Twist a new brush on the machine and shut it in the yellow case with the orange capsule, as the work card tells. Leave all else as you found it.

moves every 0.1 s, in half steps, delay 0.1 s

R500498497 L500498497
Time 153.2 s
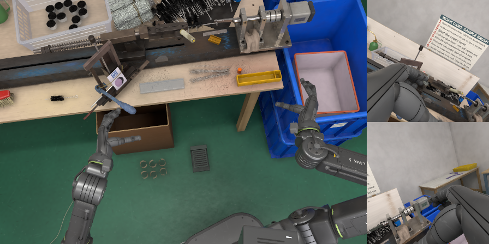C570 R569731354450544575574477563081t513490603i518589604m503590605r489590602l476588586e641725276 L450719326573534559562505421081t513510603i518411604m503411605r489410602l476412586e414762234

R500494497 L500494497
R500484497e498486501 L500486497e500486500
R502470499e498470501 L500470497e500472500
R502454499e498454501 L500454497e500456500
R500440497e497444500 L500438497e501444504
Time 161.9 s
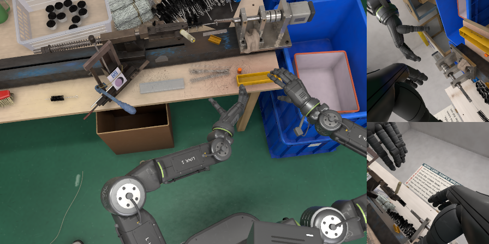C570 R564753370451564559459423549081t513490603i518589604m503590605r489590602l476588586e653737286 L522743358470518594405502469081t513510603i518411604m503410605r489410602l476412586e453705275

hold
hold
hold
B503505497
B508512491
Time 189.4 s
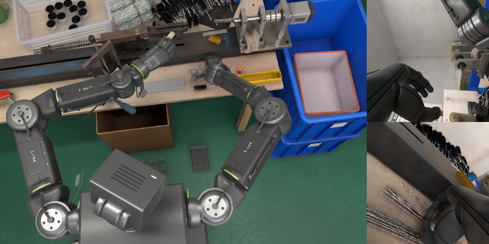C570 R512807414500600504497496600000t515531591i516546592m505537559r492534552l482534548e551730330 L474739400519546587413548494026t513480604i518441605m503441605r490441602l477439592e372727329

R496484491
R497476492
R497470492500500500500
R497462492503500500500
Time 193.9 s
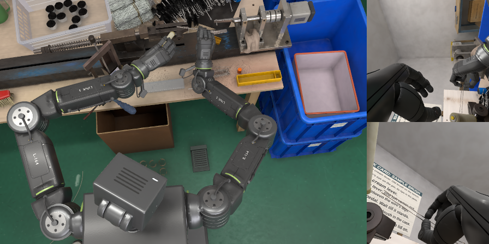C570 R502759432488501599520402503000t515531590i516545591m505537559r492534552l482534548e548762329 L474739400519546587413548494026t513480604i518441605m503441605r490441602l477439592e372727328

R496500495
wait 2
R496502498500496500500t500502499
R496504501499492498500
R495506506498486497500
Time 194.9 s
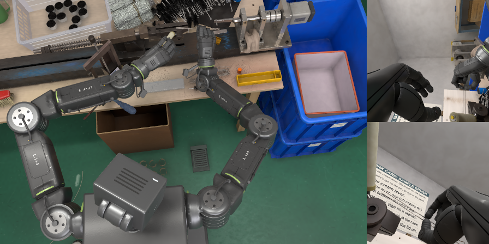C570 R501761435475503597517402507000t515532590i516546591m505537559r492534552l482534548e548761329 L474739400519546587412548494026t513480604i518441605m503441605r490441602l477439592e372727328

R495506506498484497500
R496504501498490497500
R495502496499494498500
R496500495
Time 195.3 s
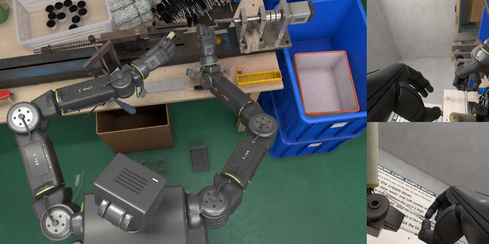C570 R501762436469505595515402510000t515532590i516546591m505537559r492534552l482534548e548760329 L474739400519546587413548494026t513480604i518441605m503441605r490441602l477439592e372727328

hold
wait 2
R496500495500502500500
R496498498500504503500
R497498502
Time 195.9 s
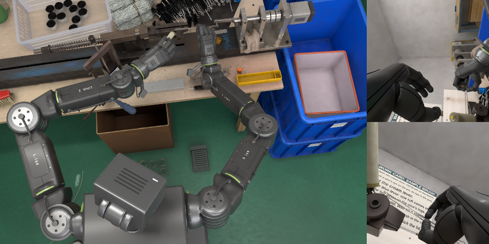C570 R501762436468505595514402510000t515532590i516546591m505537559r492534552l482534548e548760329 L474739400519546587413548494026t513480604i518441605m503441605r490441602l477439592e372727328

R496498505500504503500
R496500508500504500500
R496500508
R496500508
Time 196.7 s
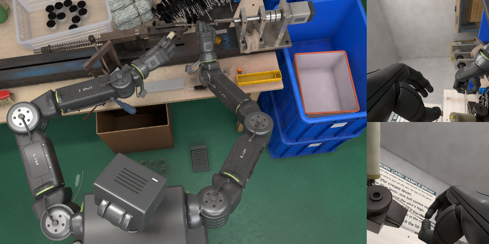C570 R500762440471505595513401509000t515532590i516546591m505537559r492534552l482534548e545761331 L474739400519546587413548494026t513480604i518441605m503441605r490441602l477439592e372727328

R495510494502500482500
R495508494502500486500
R495508494502500489500
hold
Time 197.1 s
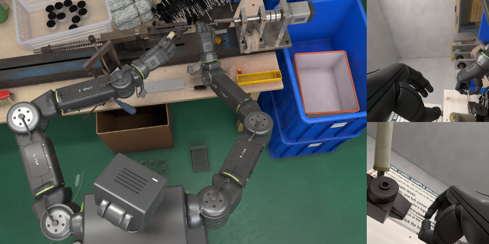C570 R500764440471507596504400508000t515532590i516546591m505537559r492534552l482534548e545760331 L474739400519546587412548494026t513480604i518441605m503441605r490441602l477439592e372727328

hold
hold
R498500494 L496510498506500498500
L494522502516498498500
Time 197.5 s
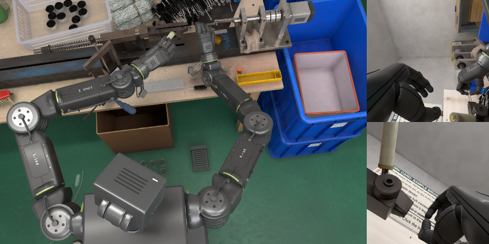C570 R500765440471507596502400508000t515532590i516546592m505537559r492534552l482534548e545760331 L474739400519546587413548494026t513480604i518441605m503441605r490441602l477439592e372728328

L489538505528498497500
L486548508538496495500
L484556509545494495500
L485558511547494493500
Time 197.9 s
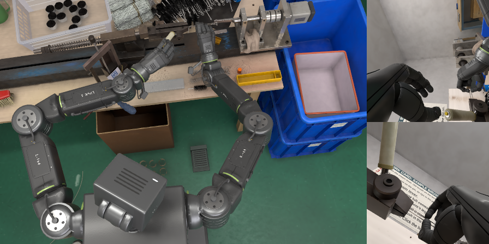C570 R500765440471507596502400508000t515532590i516546592m505537559r492534552l482534548e545760331 L473744402518532593413550500026t513480604i518441605m503441605r490441602l477439592e371744329

L488552518544494493500
L493544527536494496500
L498532541525496497500
L503518549513498501500
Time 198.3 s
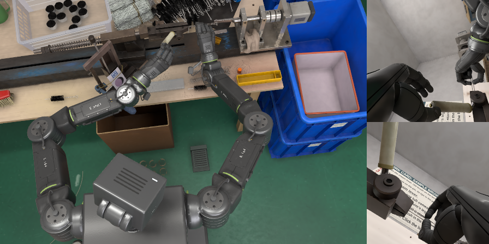C570 R500765440471507596502400508000t515532590i516546592m505537559r492534552l482534548e545760331 L472751406516510598415551509026t513480604i518441605m503441605r490441602l477439592e375765327

L514500547504500509500
L527486535500500520500
L544476520498500531500
L554472510496500540500
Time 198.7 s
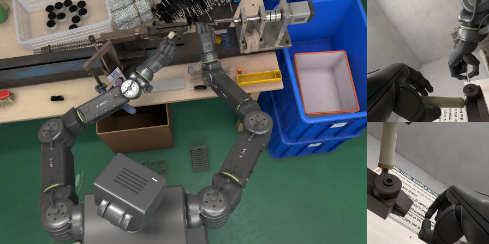C570 R500765440471507596502400508000t515532590i516546592m505537559r492534552l482534548e545760331 L475752413516508598412546510027t513481604i518441605m503441605r490441602l477439592e381760331

L562476507496500542500
L563486506495500545500t500497500
Rt501500500i500498499 L564498503494500546500t501496500
L561508503493498545500t501495500
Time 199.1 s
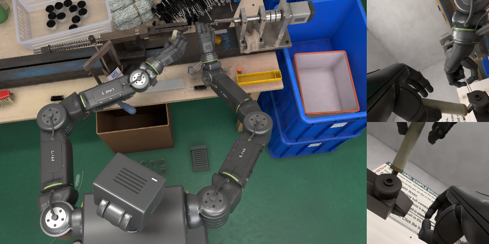C570 R500765440471507596502400508000t515532590i516546592m505537559r492534552l482534548e545760331 L485749415513513598404524510029t511483605i518441605m503441605r490441602l477439592e390737335

L548512502494498539500t502495499
Rt500501500 L537514500495498531500t503495499
L522512499496500522500t503495499
L513512498496500515500
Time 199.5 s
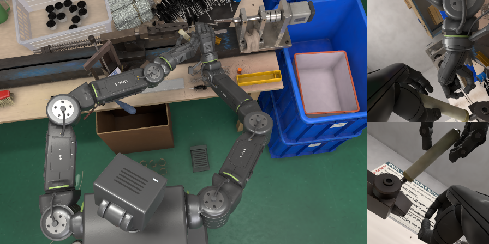C570 R500765440471507596502400508000t515532590i515546592m505537559r492534552l482534548e545760332 L493751416509518598400504508027t512481604i518441605m503441605r490441602l477439592e401724334

hold
L501508494
hold
Lt501493499
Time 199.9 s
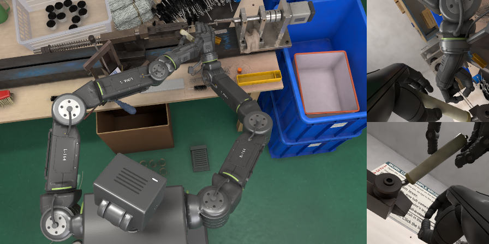C570 R500765440471507596502400508000t515532591i515546592m505537559r492534552l482534548e545760332 L495751417508519598400499508028t513482605i518441605m503441605r490441602l477439592e403721333

hold
hold
Ri500499499 Lt501492499
Rt500499500i500500499
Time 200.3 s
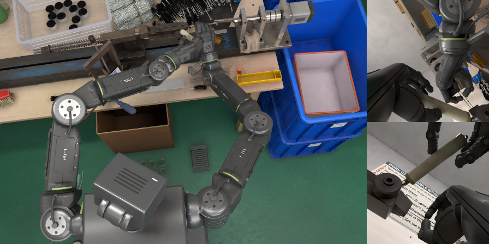C570 R500765440471507596502400508000t515532591i515546592m505537559r492534552l482534548e545760332 L495751417508519598400499508028t512482605i518441605m503441605r490441602l477439592e403721333

Ri500501500 Lt502491499
Rt500498500i500502500
Rt500497500i500503500 Lt502491499
Rt500496500i499505500 Lt502491499
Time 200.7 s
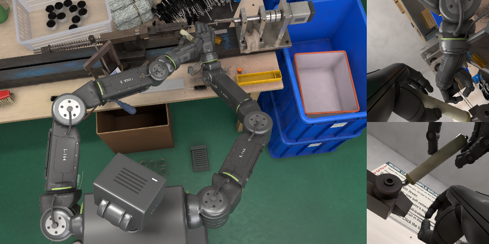C570 R500765440471507596502400508000t515531591i515548592m505537559r492534552l482534548e545760331 L494751417508519598400499508028t513481605i518441605m503441605r490441602l477439592e404721333

Rt500493500i499508500m500500502r500500502l500500501
Lt501490498
Rl500500501
Ri500501499m500500502r500500501l500500501
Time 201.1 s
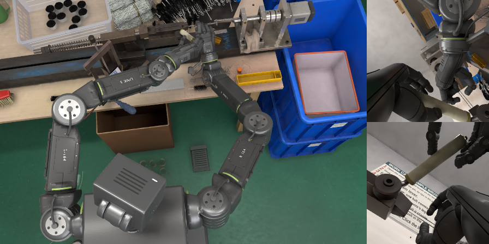C570 R500765440471507596502400508010t515524591i515555592m505536561r492534554l482534549e545760331 L494751416508519598400499508028t513481605i518441605m503441605r490441602l477439592e403721333

Lt502490498
Lt502490498
Rr500500501
Lt502490498
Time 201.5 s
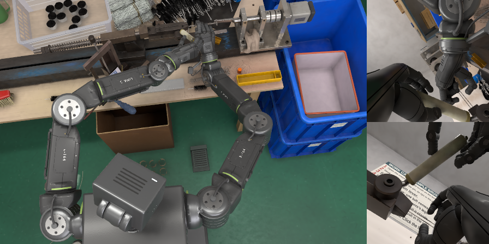C570 R500765440471507596502400508010t515523591i515556591m505536562r492534555l482534549e545760331 L494751417508519598400499508027t513481605i518441605m503441605r490441602l477439592e404721333

Lt502489498
hold
R499500491 Lt502492498i500497500m500497500r500497500l500497500
R499500481 L499506491t502495498i500495500m500495500r500495500l500495500e539532506
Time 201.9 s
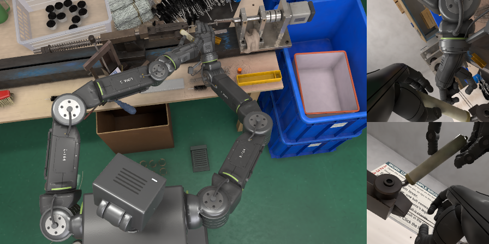C570 R500765440471507596502400508011t515523591i515556591m505536562r492534556l482534549e545760331 L494751417508519598400499508027t513481605i518441605m503441605r490441602l477439592e404721333

R501500467 L498506484t502496498r500495500e532534507
R501502447499500498500e521500488 L496500464499500498500e517528507
R500506428498500497500 L491494440t501496499e502516503
R493522411490496493500 L483488411499500496500t500498500e487498499
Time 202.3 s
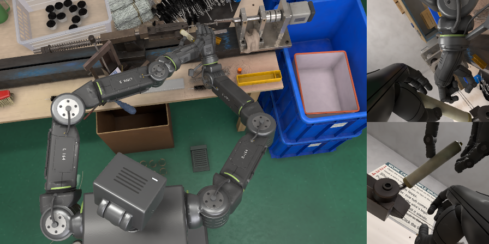C570 R501765435472508596502400509011t515523591i515556591m505536562r492534556l482534549e550759328 L495751414508520598400499508030t514479603i518437605m503437605r489436602l477434592e400722333

R482540400480492490500 L472486392496502495500t499504501
R471558391472488485500 L445498389486506488500t499506501
R467564388468486483500 L419512398477508482500t499506501
R469558402471486487500 L396526410468512476500
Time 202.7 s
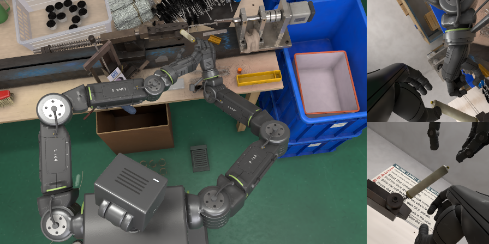C570 R499772420469519593496402519011t515523591i515556591m505536562r492534556l482534549e560758320 L490749398511522597401503510033t513482604i518436605m503436605r489436602l477434592e387720331

R473546421476488488500 L384532418465514471500
R481530450 L380536422462514471500
R489514471492494496500 L378536423462514471500
R493504487 L378540423463514472500
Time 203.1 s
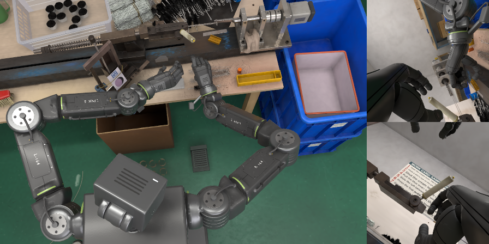C570 R495779408466533588488406531011t515523591i515556591m505536562r492534556l482534549e565758315 L473754385522537590403520515036t513485605i518436605m503436605r489436602l477434592e364728324

L381542423467516475500
R495500496500500500500 L381548423472516481500
L384554424476518488500
L385560425481518494500
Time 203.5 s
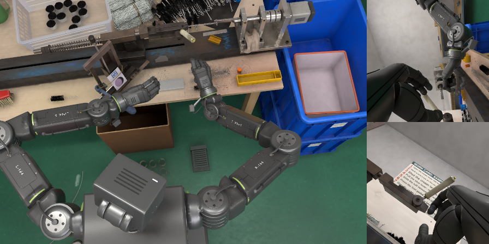C570 R495780408465534587487406532011t515523591i515556591m505536562r492534556l482534549e565758315 L455760372534549580408535518036t513485605i518436605m503436605r490436602l477434592e344737310

L388564426484518499500
R498498497 L388566426486518501500
L390564426488518501500
L403556437488516501500e472500444
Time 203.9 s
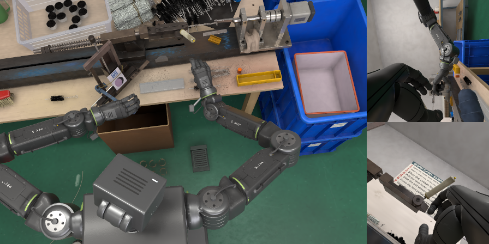C570 R495780408465534587488406532011t515523591i515556591m505536562r492534556l482534549e565758315 L438770361542554572411538524036t513485605i518436605m503436605r490436602l477434592e332739292

L422546450491514501500e485500466
L449532467e499500496
Re491500511 Le507494520
hold
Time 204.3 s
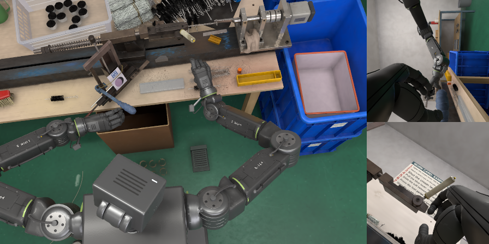C570 R495780408465534587488406532011t515523591i515556591m505536562r492534556l482534549e565758315 L427777353547557567412539528036t513485605i518436605m503436605r490436602l477434592e328740282

hold
hold
hold
Rt500499501i500501502
Rt500494507i499508509m499501510
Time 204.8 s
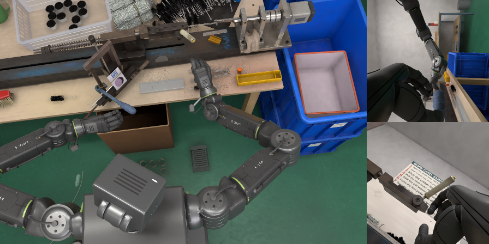C570 R495780408465534587488406531011t515523591i515556591m505536562r492534556l482534549e565757315 L426777353547558567412539529036t513485605i518436605m503436605r490436602l477434592e328739282

Rt499483513i501520514m499512529
Rt501474512i503526511m499537540
Rt498473505i503523503m500549531
Ri503510500m501539514
